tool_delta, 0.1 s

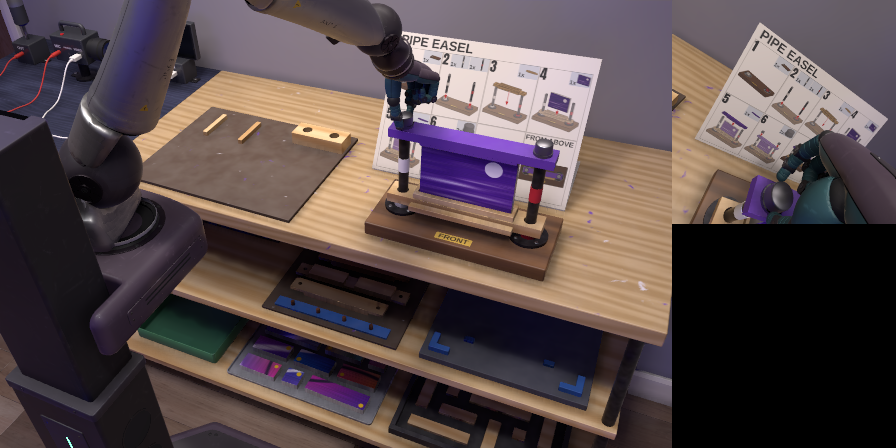R 98 612 1062, 0 100 0, 59 0 80, 19, tips 12 23 124, 19 70 125, 7 45 70, -10 42 61, -21 41 56. Base. Camera 847, -3 63 78, 100 4 0

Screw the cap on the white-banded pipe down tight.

R500500500500500500489t485509500i514492500m500500499r500500499l500500500 B500500500
